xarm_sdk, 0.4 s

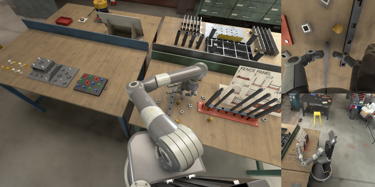R 460 -276 44, 2 5 -100, 44 90 5, 24, tips 0 -25 158, 30 122 159, 0 23 160, -30 125 157. Base. Head -10 58. Camera 8 144 888, 52 -9 -85, -17 -98 0
arm.set_servo_cartesian([459.9, -275.8, 44.2, 177.1, 0.0, 153.9])
arm.set_gripper_position(135)
arm.move_thumb(0.0, -24.6, 157.5)
arm.move_index(30.3, 122.0, 159.4)
arm.move_middle(0.0, 22.9, 159.8)
arm.move_ring(-30.3, 124.9, 156.8)
base.move(0.0, 0.0, 0.0)
head.move(-10.1, 58.1)

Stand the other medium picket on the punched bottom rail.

arm.set_servo_cartesian([456.8, -276.1, 31.5, 177.1, 0.1, 154.0])
arm.set_gripper_position(136)
arm.move_thumb(0.0, -24.5, 157.6)
arm.move_index(30.3, 125.8, 155.6)
arm.move_middle(0.0, 22.6, 159.7)
arm.move_ring(-30.3, 124.9, 157.0)
